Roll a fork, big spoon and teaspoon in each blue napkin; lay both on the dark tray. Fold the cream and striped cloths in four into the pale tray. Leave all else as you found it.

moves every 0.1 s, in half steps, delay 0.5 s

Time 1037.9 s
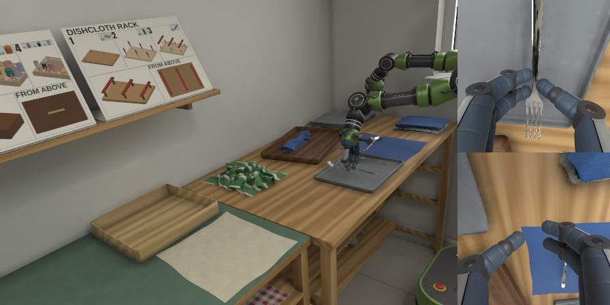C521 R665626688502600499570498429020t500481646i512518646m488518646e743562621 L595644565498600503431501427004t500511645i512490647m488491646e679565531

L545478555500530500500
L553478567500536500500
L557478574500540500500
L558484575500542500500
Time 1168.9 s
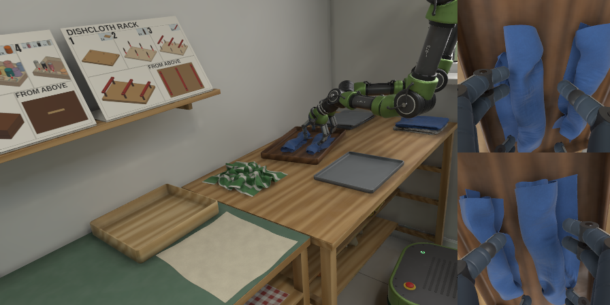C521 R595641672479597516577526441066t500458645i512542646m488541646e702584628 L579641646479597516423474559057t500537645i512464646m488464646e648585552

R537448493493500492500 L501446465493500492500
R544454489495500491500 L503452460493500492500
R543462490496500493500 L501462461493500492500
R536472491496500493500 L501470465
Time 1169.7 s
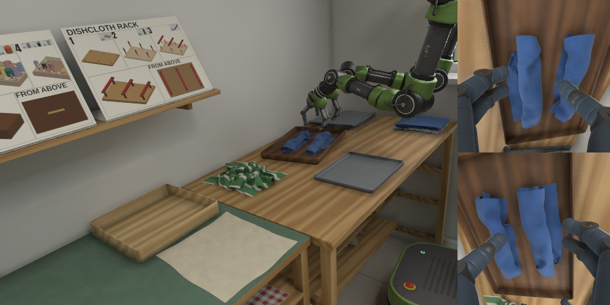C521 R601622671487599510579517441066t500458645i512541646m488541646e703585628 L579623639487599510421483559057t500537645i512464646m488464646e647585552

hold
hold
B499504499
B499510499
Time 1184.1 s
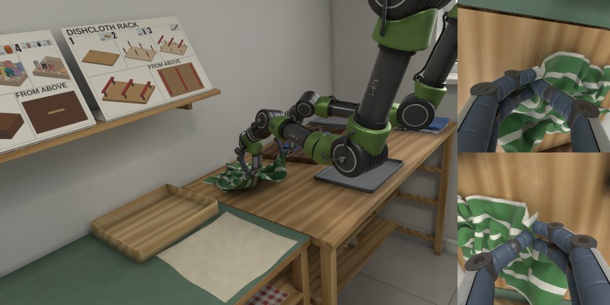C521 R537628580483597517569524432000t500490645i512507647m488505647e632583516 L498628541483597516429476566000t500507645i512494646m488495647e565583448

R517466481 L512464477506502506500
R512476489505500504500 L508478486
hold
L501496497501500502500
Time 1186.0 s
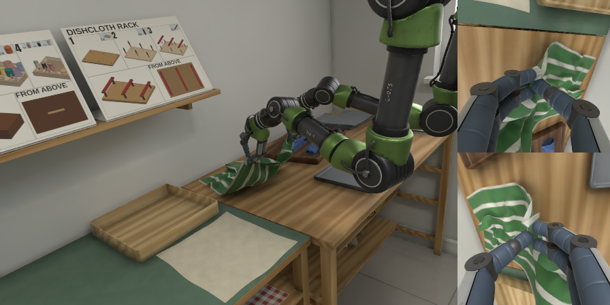C521 R545610574473592528565539435000t500490645i512506647m488505647e645587508 L501610530472592527434461565000t500507645i512494646m488495647e574587433

R537432488510504510500 L523432480510498510500
R536430487510502510500 L529430482509498511500
R535430485510502510500 L530430481509498511500
R532428484510502510500 L531428482509498511500
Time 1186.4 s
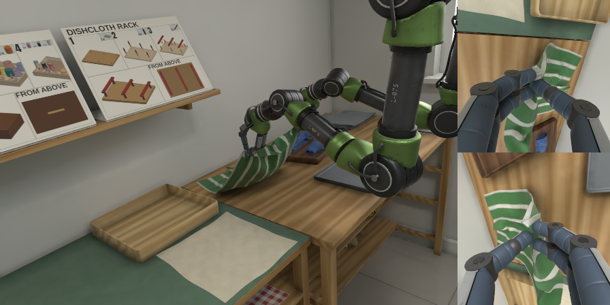C521 R551600574469589533561545435000t500490645i512506647m488505647e650587505 L501600524467589531435455561000t500507645i512494646m488495647e576588429

R532428484511502508500 L531428482510498510500
R530428483511500508500 L530428481510498510500
R530428483511500508500 L530430481509500509500
R529428482509500509500 L530430481509500509500
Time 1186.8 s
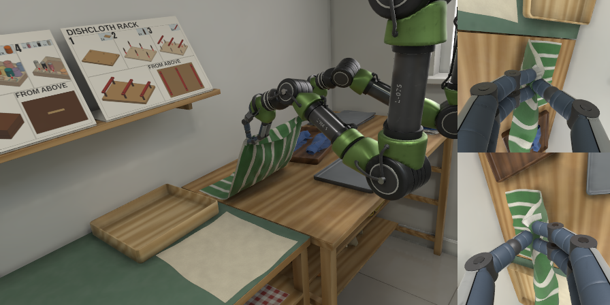C521 R556589572465586538557552436000t500490645i512506647m488505647e654588503 L504589521462585535437448558000t500507645i512494646m488495647e579588425

R530430481509500509500 L529430482508500510500
R529434482509500509500 L527432483508500510500
R525438484508500507500 L525436484507500508500
R522446486507500505500 L522446486506500506500
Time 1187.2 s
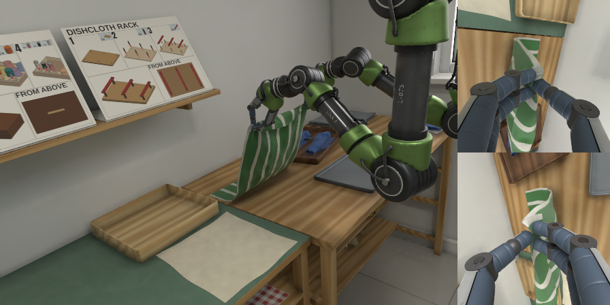C521 R561578570461581543554558439000t500490645i512506647m488505647e657588501 L509578518456581539440441554000t500507645i512494646m488495647e580588423

R516456489505500504500 L518456488506500506500
R511472491
L506486494
R503494496
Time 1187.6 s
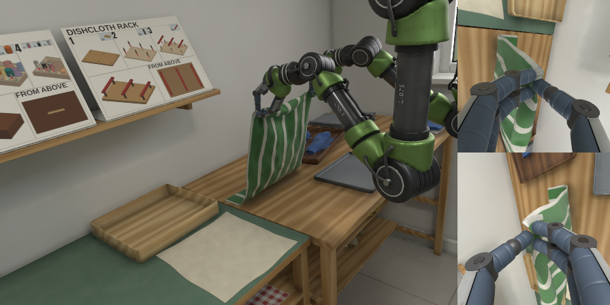C521 R565567567458577548551564442000t500491645i512506647m488505647e659588500 L513567515453577543443436552000t500507645i512494646m488495647e581588422

hold
hold
hold
hold
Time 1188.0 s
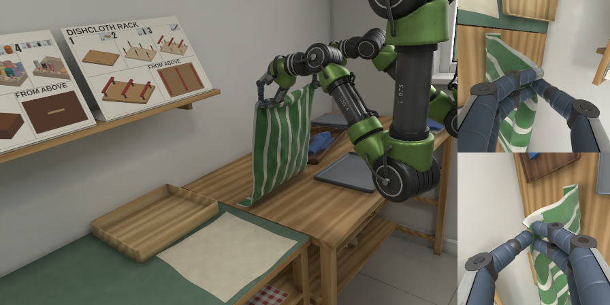C521 R568560566456575549550566444000t500491645i512506647m488505647e659588501 L515560514450574545445433550000t500507645i512494646m488495647e581588422

hold
L502500499
hold
hold
hold
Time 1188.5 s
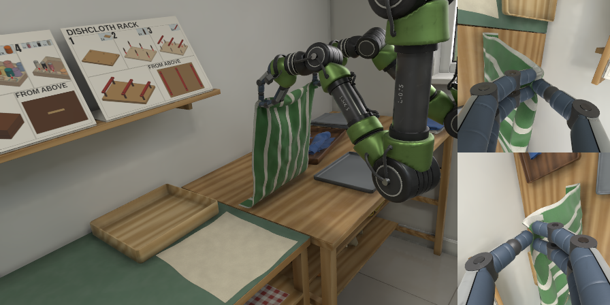C521 R568560566456575549550566444000t500491645i512506647m488505647e658588501 L515560514450574545445433550000t500507645i512494646m488495647e581588422

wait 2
R502496499 L502494499
R502484499e502484499 L502484499e499484503
R502466499e502468499 L502466499e498468501
R501446497e500452500 L502448499e499452503
R503432496e493444504 L502432499e496444509
R503430496e493442504 L503430498e496442509
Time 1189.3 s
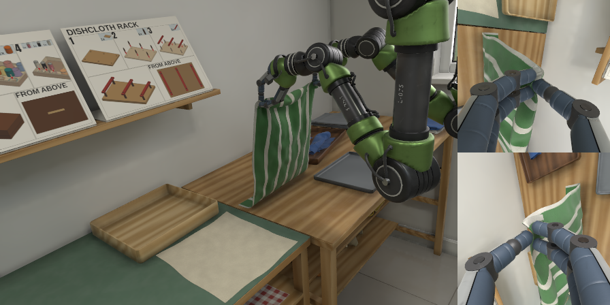C521 R568560566456575549550566444000t500491645i512506647m488505647e658588501 L515560514450574545445433550000t500507645i512494646m488495647e581588422

R502434499e495442503 L502434499e497442506
R502440499e498442501 L501440497e499442503
R502442499e502442499 L501444497e500442500
R502442499e502442499 L501442497e500442500
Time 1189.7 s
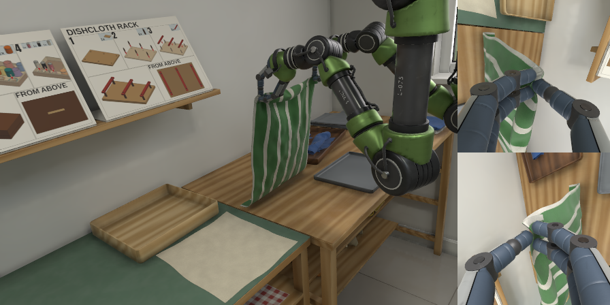C521 R568554566456575549550566444000t500491645i512506647m488505647e658584501 L515555514450574545445433550000t500507645i512494646m488495647e581584422

R501446497e505442497 L503446498e503442496
R501456497e512444493 L503456498e506444490
R501472497e512462493 L503472498e504460491
hold
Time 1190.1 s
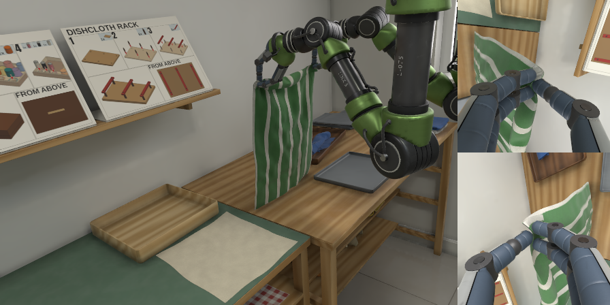C521 R568544566456575549550566444000t500491645i512506647m488505647e657575501 L515544514450574545445433550000t500507645i512494646m488495647e580575423

hold
hold
hold
hold
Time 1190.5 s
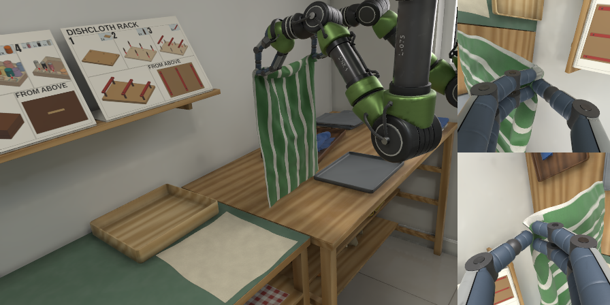C521 R568536566456575549550566444000t500491645i512506647m488505647e658565501 L516536514450574545445433550000t500507645i512494646m488495647e580566423

hold
hold
R503498498
hold
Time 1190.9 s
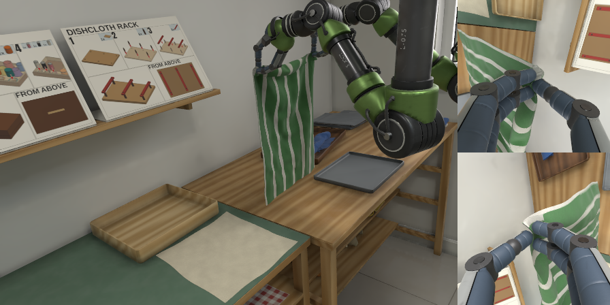C521 R568535566456575549550566444000t500491645i512506647m488505647e659563501 L516535514450574545445433550000t500507645i512494646m488495647e581563422

hold
hold
hold
hold
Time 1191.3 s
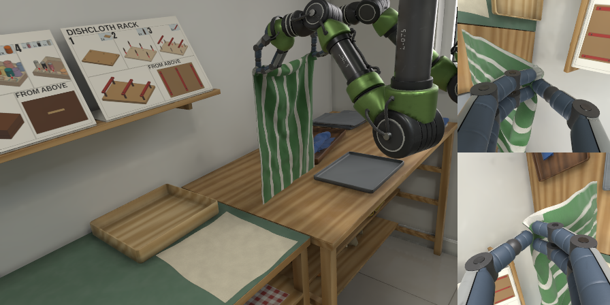C521 R568535566456575549550566444000t500491645i512506647m488505647e659563501 L516535514450574545445433550000t500507645i512494646m488495647e581563422

hold
hold
hold
hold
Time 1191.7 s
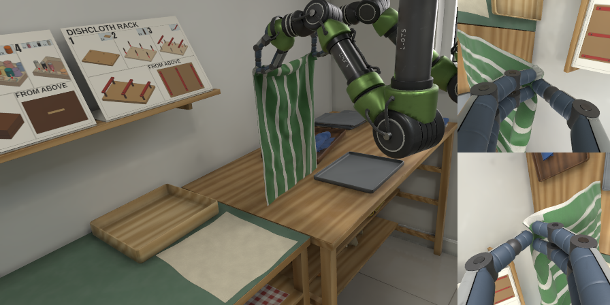C521 R568535566456575549550566444000t500491645i512506647m488505647e659563501 L516535514450574545445433550000t500507645i512494646m488495647e581563422

hold
hold
hold
hold
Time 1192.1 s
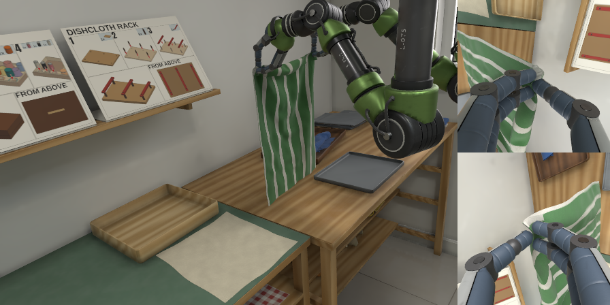C521 R568535566456575549550566444000t500491645i512506647m488505647e659563501 L516535514450574545445433550000t500507645i512494646m488495647e581563422

hold
hold
hold
hold
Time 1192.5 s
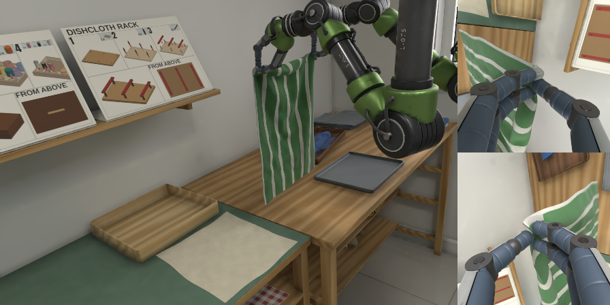C521 R568535566456575549550566444000t500491645i512506647m488505647e659563501 L516535514450574545445433550000t500507645i512494646m488495647e581563422

hold
hold
hold
hold
hold
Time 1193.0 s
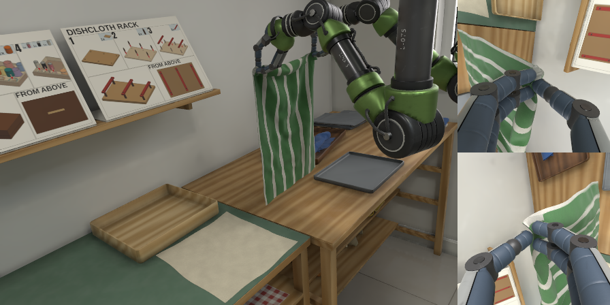C521 R568535566456575549550566444000t500491645i512506647m488505647e659563501 L516535514450574545445433550000t500507645i512494646m488495647e581563422

hold
B500497504
B502487514
B504472530
R507500505501500502500 B506458544
L511498512 B508448555
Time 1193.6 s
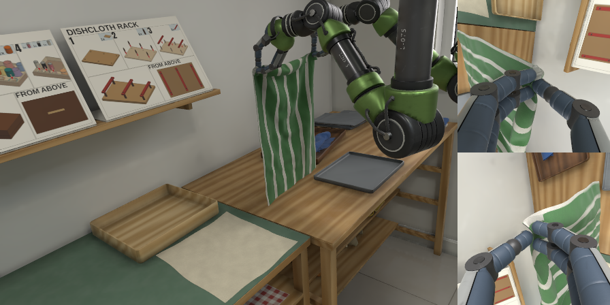C521 R568535566456575549550566444000t500491645i512506647m488505647e659563501 L516535514450574545445433550000t500507645i512494646m488495647e581563422

B509442561
B510441563
B509445559
B508454551
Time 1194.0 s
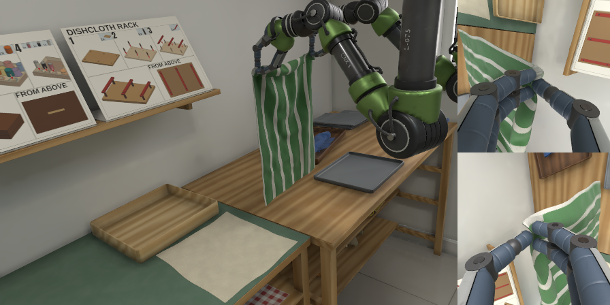C521 R565535565454575548552566446000t500491645i512506647m488505647e660563506 L515535512449574543443433547000t500507645i512494646m488495647e585563424

B505465539
B503479524
hold
R503496489
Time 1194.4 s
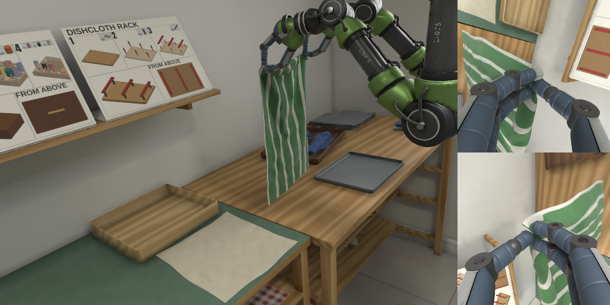C521 R561535574446574540560567455000t500493645i512504646m488504646e663563528 L521535512442574534436433538000t500507645i512494646m488495647e602563435

hold
hold
hold
hold
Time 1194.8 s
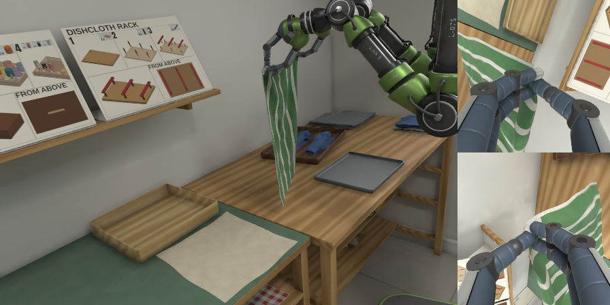C521 R555535578442575533565567463000t500493645i512504646m488504646e662563544 L522535512439574527432433530000t500506645i512494646m488495647e613563444

hold
hold
hold
hold
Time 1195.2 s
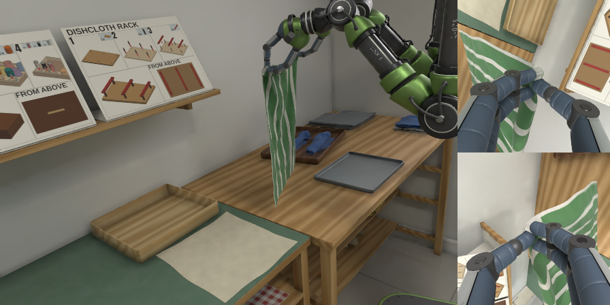C521 R555535575442574533565567463000t500493645i512504646m488504646e662563543 L522535509439574527432433529000t500506645i512494646m488495647e613563444

hold
hold
hold
hold
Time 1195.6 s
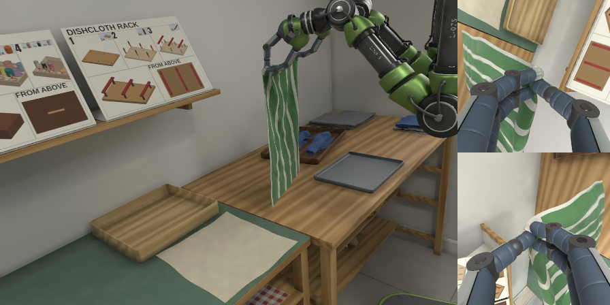C521 R555535577442574533565567463000t500493645i512504646m488504646e663563543 L522535511438574527432433530000t500506645i512494646m488495647e613563444

hold
hold
hold
hold
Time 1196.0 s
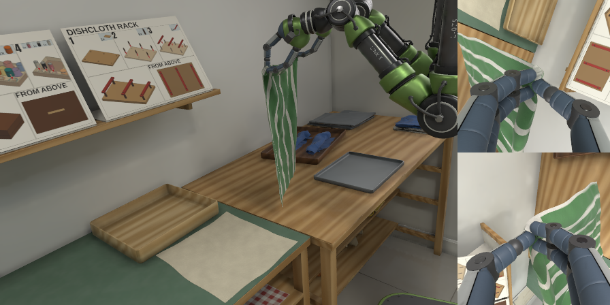C521 R555535576442574533565567463000t500493645i512504646m488504646e663563543 L522535510439574527432433530000t500506645i512494646m488495647e613563444

hold
hold
hold
hold
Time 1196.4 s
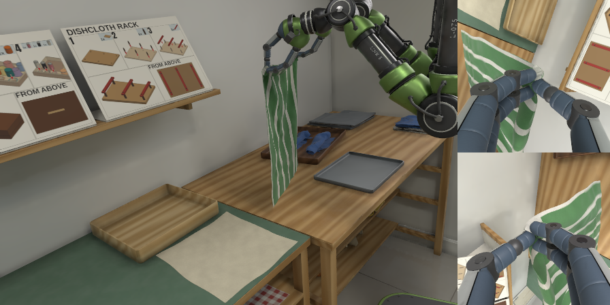C521 R555535577442574533565567463000t500493645i512504646m488504646e663563543 L522535511438574527432433530000t500506645i512494646m488495647e613563444

hold
hold
R514504501 L514504501
R524512507 L526510506
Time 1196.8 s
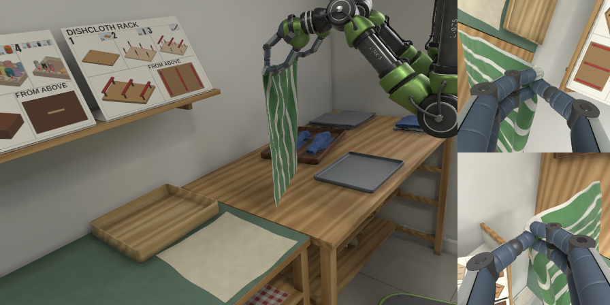C521 R555535576442574533565567463000t500493645i512504646m488504646e663563543 L522535510438574527432433530000t500506645i512494646m488495647e613563444

R535524510 L535522510
R536534512 L535532510
R525546511 L524546510
R506556510 L507556508499500498500
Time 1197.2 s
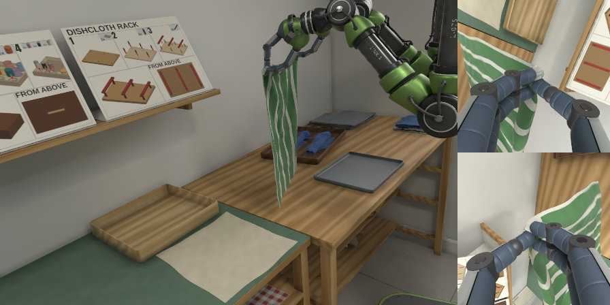C521 R555535576442574533565567463000t500493645i512504646m488504646e663563543 L522535511438574527432433530000t500506645i512494646m488495647e613563444

R484558513 L484556511
R468554516499500498500 L468552516
R453544522 L454546524499500498500
R444540527 L445540528
